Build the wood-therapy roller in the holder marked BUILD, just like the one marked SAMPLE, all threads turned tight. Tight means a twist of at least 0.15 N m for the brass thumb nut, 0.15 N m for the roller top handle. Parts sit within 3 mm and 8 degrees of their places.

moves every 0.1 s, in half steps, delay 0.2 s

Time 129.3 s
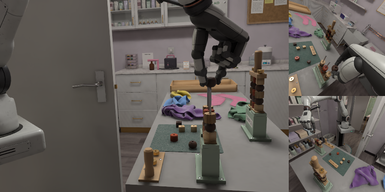C512 R545525414494599513591500542012t521544676i522590678m509564589r486560580l469560572e424450422

hold
hold
R498528502
R496558502
R496570502
R498558500
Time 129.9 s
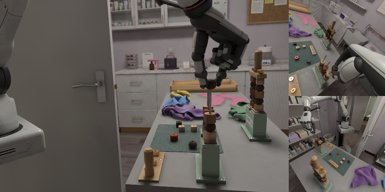C512 R545530414494599513591500542012t521544676i522590678m509564589r486560580l469560572e425451421

R498540500
R496524500
R496512500
hold
hold
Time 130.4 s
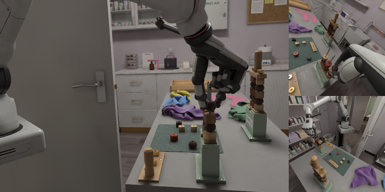C512 R545542414494599513591500542012t521544676i522590678m509564589r486560580l469560572e427452421

hold
R498500502t500506498i501493498
R498502502t499500500i500499500
Rt500499500i500501500
R498494500t500499500i500502500
R498464500t500498500i500502500
